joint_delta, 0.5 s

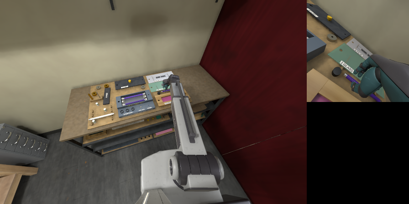R joints 6 83 126 13 -49 -22, 752 -22 914, -1 0 -100, 98 19 -1, 21, tips 15 29 122, 24 66 123, 6 66 123, -8 32 78, -18 32 70. Torso joints 686. Base. Camera 28 164 1658, 60 -6 -80, -9 -100 0

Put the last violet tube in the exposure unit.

R562473543542517421500t500500500i500500500m500500499r500499499l500500500 B500500500
